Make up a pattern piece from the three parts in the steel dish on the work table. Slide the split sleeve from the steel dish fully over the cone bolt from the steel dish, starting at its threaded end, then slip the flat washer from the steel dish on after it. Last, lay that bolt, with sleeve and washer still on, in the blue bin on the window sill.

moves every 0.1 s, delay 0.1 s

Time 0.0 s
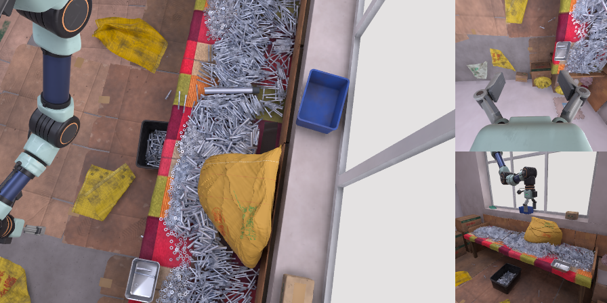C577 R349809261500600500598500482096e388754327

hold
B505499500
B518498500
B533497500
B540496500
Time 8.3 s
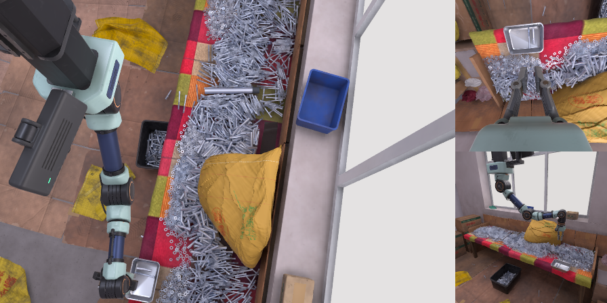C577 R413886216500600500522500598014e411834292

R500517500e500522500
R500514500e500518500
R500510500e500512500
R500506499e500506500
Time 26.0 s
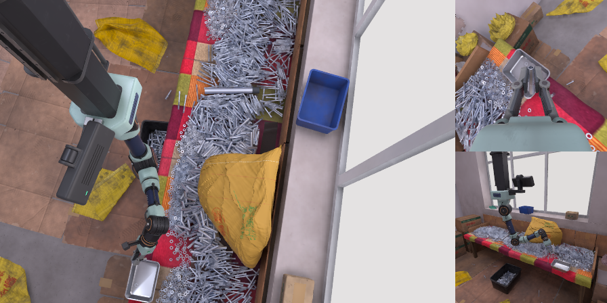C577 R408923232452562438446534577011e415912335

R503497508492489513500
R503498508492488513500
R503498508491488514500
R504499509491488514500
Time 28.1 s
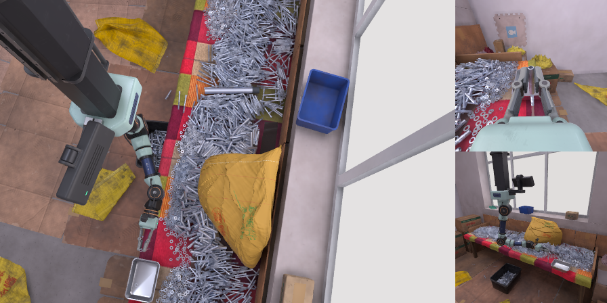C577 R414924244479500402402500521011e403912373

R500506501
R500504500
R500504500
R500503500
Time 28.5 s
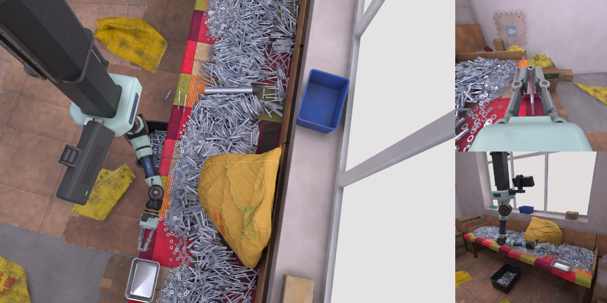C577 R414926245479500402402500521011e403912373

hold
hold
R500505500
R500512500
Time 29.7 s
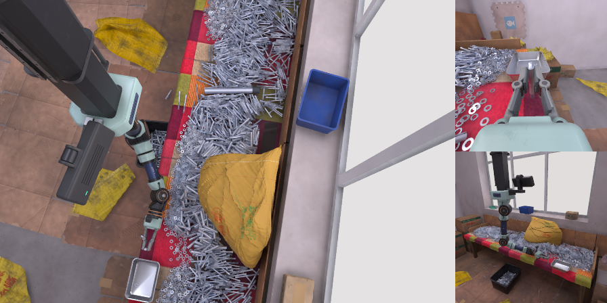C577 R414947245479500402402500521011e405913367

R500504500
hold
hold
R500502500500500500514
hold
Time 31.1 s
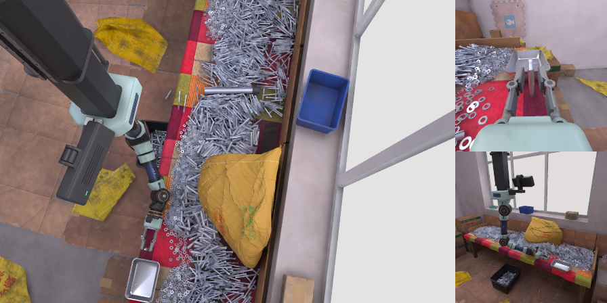C577 R414945244479500402402500521025e405913367

R498468494507500499500
R498477491508500499500
R497481489508500498500
R496487487510500498500
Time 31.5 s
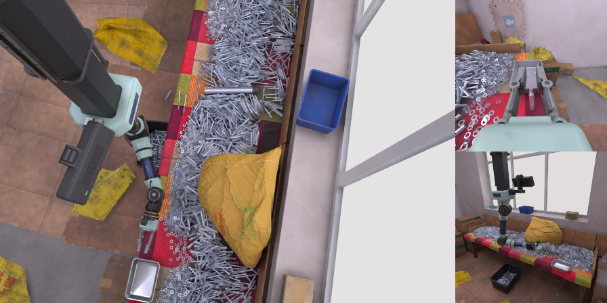C577 R413930242479509403402500521018e404912371

R495493484513500498500
R493499479515499497500
R493502475517499496500
R493504472518499496500
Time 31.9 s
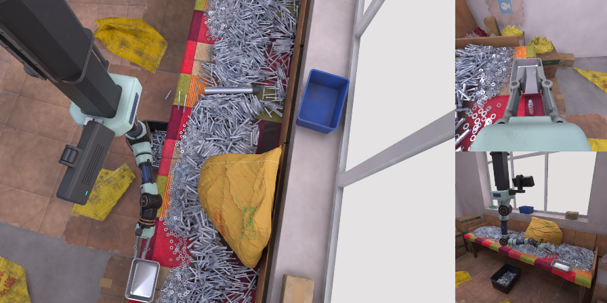C577 R411926235480528406402500521018e407913364

R493504472518499497500
R493504473519499497500
R493505474519499496500
R492506475519499496500
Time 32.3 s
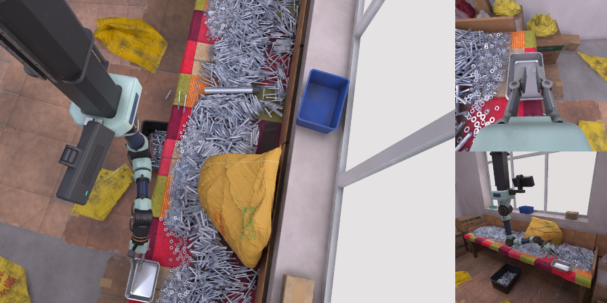C577 R407928222484556419402499519018e410913340

R492509476518500496500
R493520477519500496500
R493530478517499497500
R493534483515499497500
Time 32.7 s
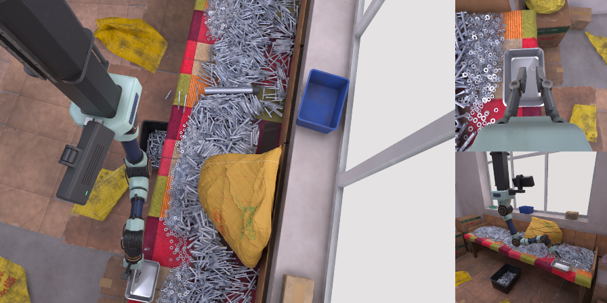C577 R405934212487574434402500518018e410909325

R495532489511500498500
R497525494508500498500
R498515496505500499500
R499509498
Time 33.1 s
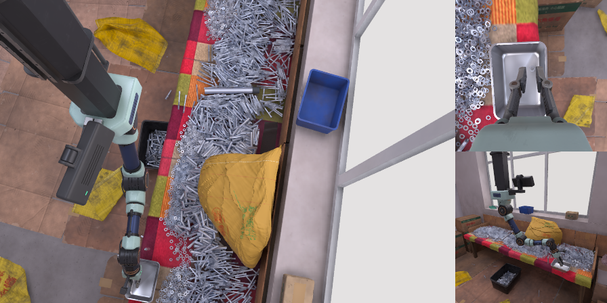C577 R402947206491585449402500517018e408903312

R500505499501500500500
R500503500
hold
hold
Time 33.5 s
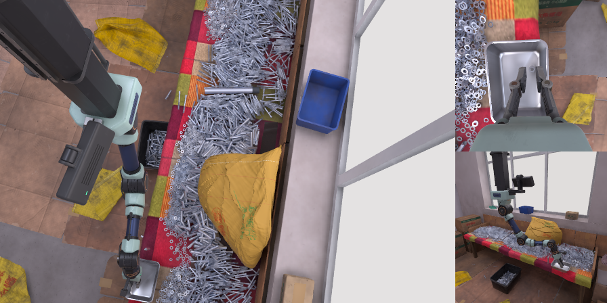C577 R402950205491587451402500517018e408902310

hold
R499508496
R499515492
R499514492
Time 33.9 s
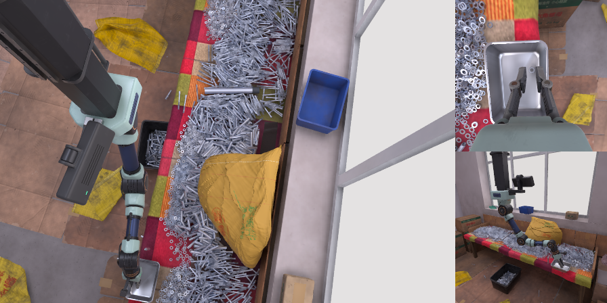C577 R402951205491587451402500517018e408902310

R499512496
R500509499
R500507500
R500505500
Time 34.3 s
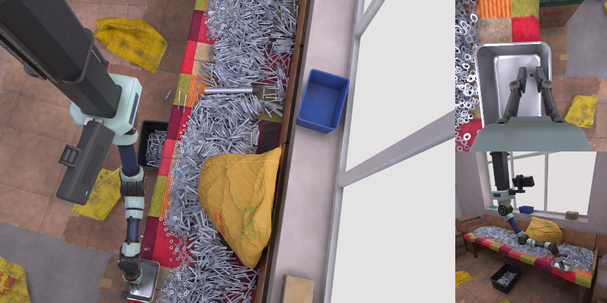C577 R402957203491587451402500517018e408900307

R500504500
hold
R500501500
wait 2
R500501500500500500491
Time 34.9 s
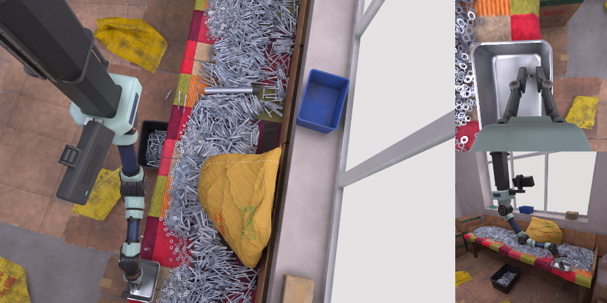C577 R401958202491587451402500517018e408900307

hold
hold
hold
hold
hold
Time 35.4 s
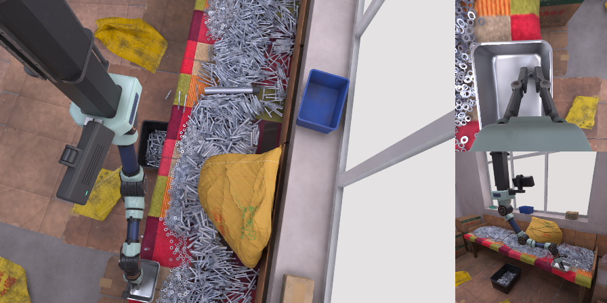C577 R402958202491587451402500517013e408900307

R500498500
R500493501
R501478503
R503463507
R506456516
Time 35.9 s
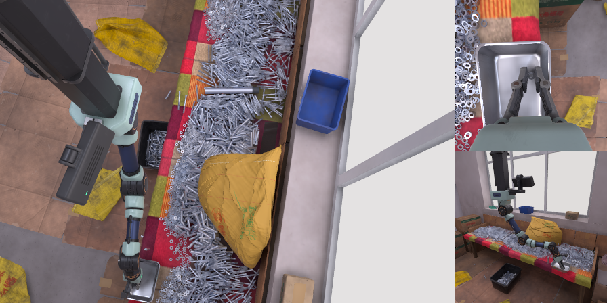C577 R402953203491586450402500517013e408901308

R509456526
R512463538
R514475544
R516489549
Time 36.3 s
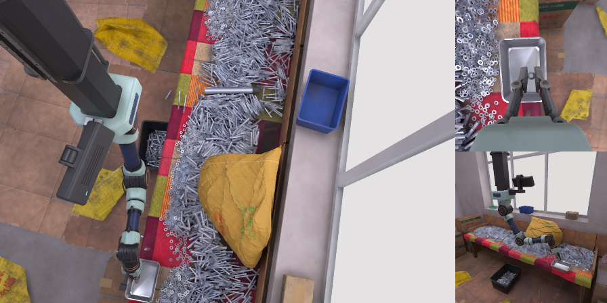C577 R405935214491586450402500517013e409906317

R517499550
R513505538
R507505522
R503503510
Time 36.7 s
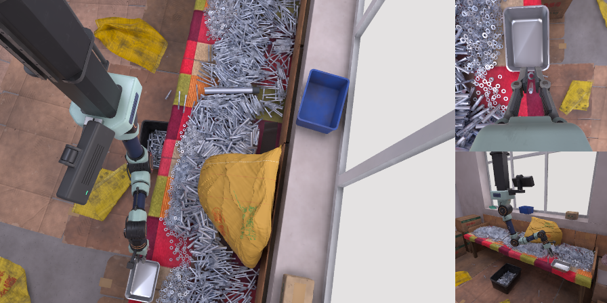C577 R412933234491586450402500518013e411911333

R502502507
R502501505
R501501502
hold
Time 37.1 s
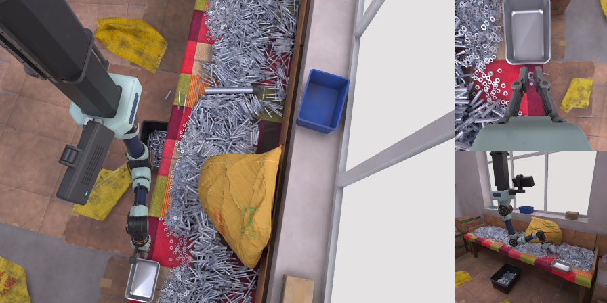C577 R413934238491587451402500518012e411912337

R500500500
hold
hold
R501501505
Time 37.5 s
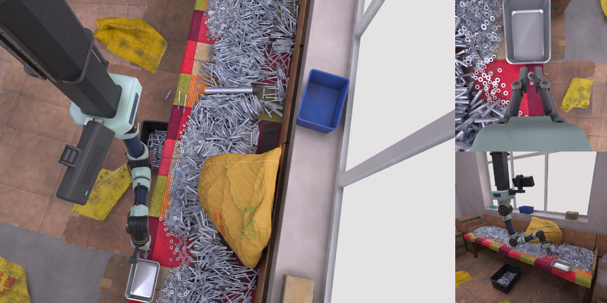C577 R413934238491587451402500518012e411912337

R501502509
R502503511
R502502509
R501502505
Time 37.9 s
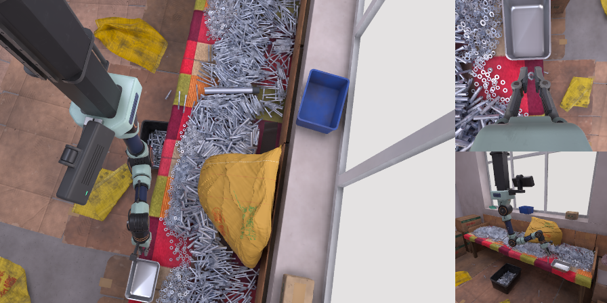C577 R414934241491587451402500518012e411913340

R500503502
R500503500
R500503499
hold
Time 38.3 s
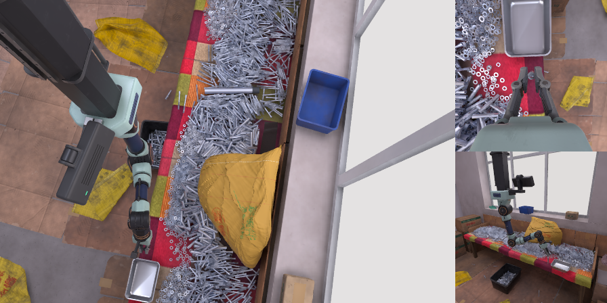C577 R414935242491587451402500518012e410913341

hold
hold
R500504500
R500507501
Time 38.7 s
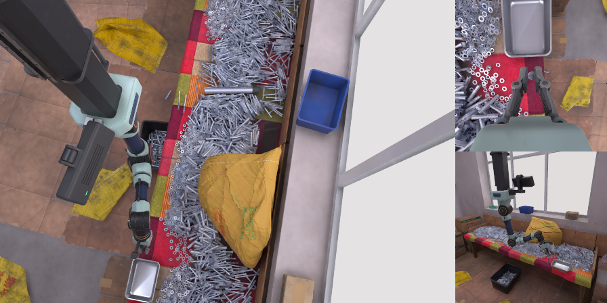C577 R414936242491587451402500517012e410913341

R500509501
R500508500500500500518
R500505500
hold
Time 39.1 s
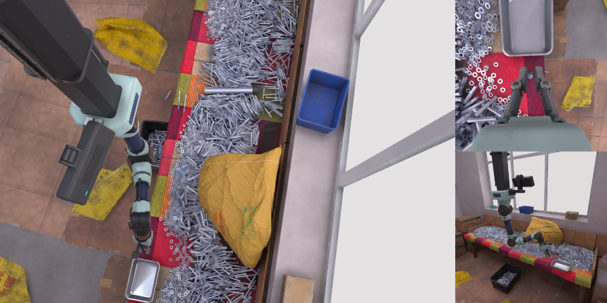C577 R414940242491587451402500517018e410913343

hold
hold
hold
R500500500492501501500
R500499501485501503500
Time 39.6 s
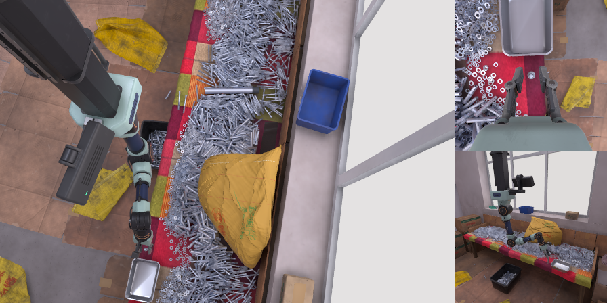C577 R414940242491587451402500518031e410913343

R501499504482501504500
R501500502481501503500
R500499500481501503500
R500499501481501504500
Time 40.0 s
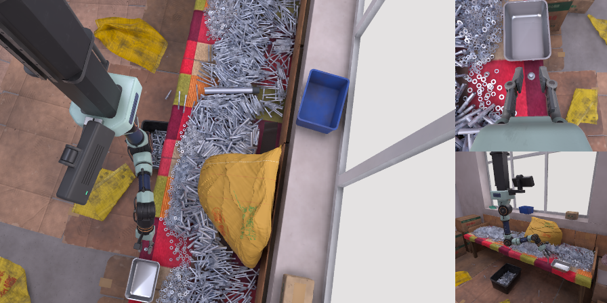C577 R414940243486572432402500519031e409914356

R501500502481501504500
R501500502481501504500
R500500502481501504500
R500501502481500504500
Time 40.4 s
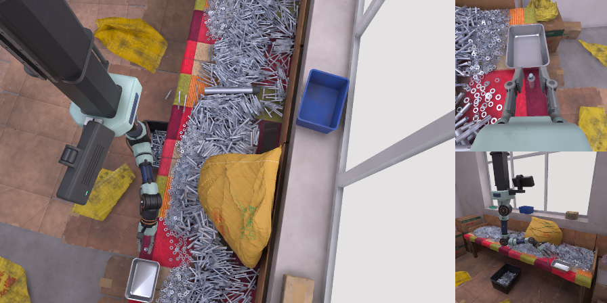C577 R414939243481550415402500522031e406913366

R501501502482499504500
R501501502483500504500
R501501502485500503500
R501501501486500503500
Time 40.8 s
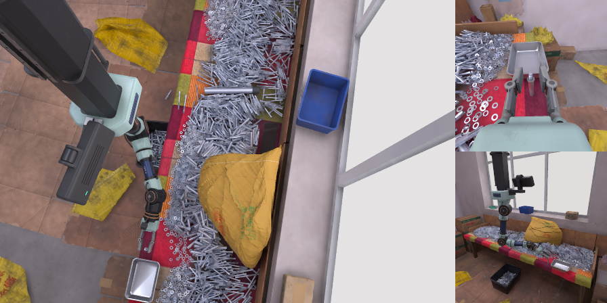C577 R414940244479524405402500522031e404912371

R500501501486500503500
R501500500488499502500
R501500500491499502500
R500500500495500501500
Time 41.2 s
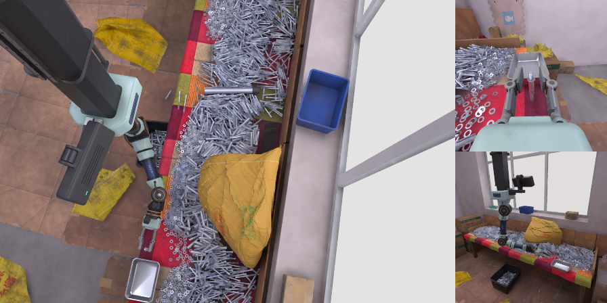C577 R414940244479505402402500521031e404912370

hold
R500500500499500500500
hold
hold
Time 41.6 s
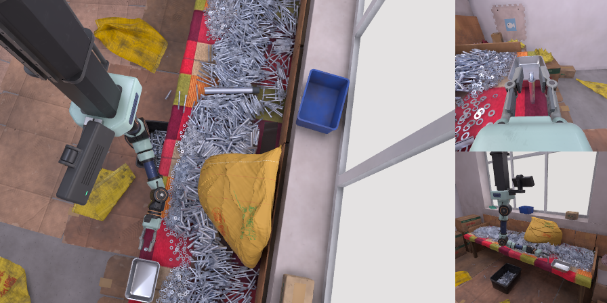C577 R414940245479500402402500521031e404913369

R500500500500500500469
hold
hold
hold
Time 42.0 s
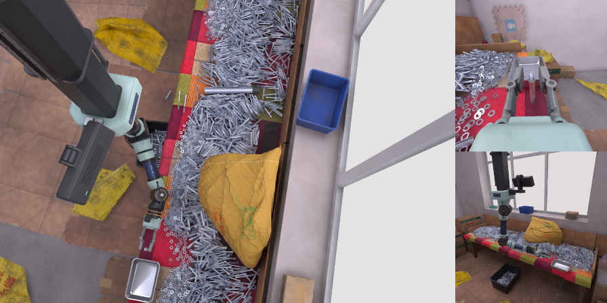C577 R414940244479500402402500521025e404913369

hold
hold
hold
hold
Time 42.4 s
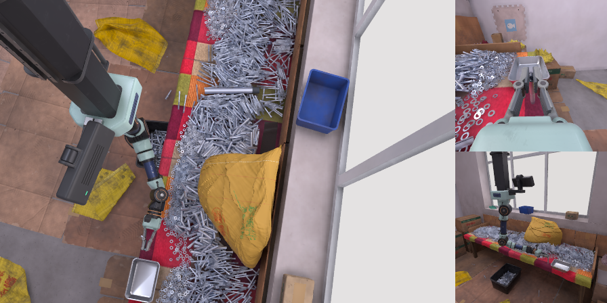C577 R414940244479500402402500521007e404913369

R500498500
R500492500e500493501
R500484500e500484500
R500478500e500478501
R500474500e499478502
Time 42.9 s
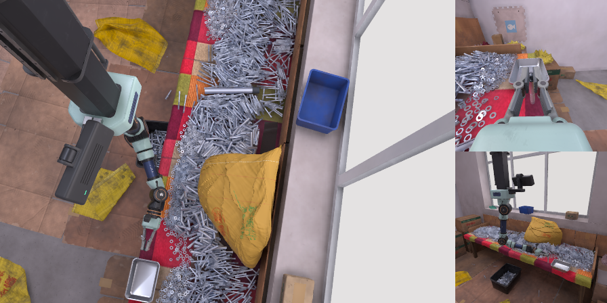C577 R414936245479500402402500521007e404909369

R500474500e499479502
R500478500e500480500
R500480500e500480500
R500480500e500480500
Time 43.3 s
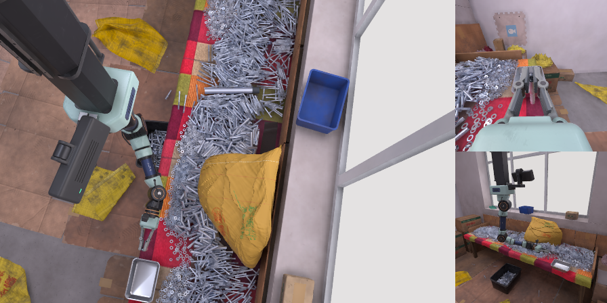C577 R414926245479500402402500521007e404900370

R500481500e500480500
R500481500e500480499
R501485500e500480498
R501492500e501486498
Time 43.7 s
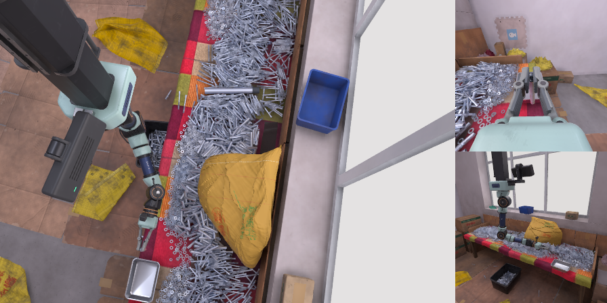C577 R414917245479500402402500521007e404891370

hold
hold
hold
B495500500
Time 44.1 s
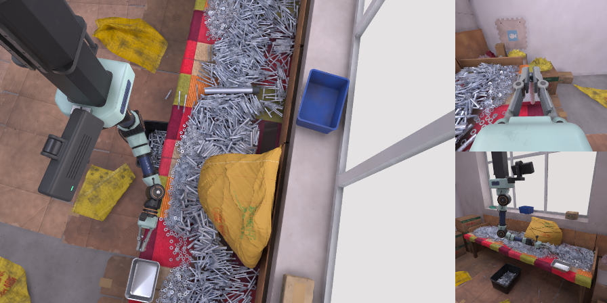C577 R415915245479500402402500521007e404888369

B484501500
B470501500
B457501500
B448501500
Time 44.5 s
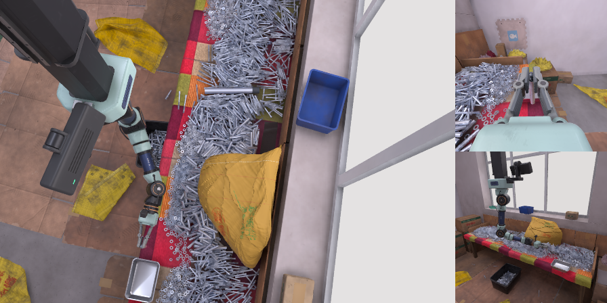C577 R416915250479500402402500521007e405888375

B442502501
B440502501
B441502500
B446502500
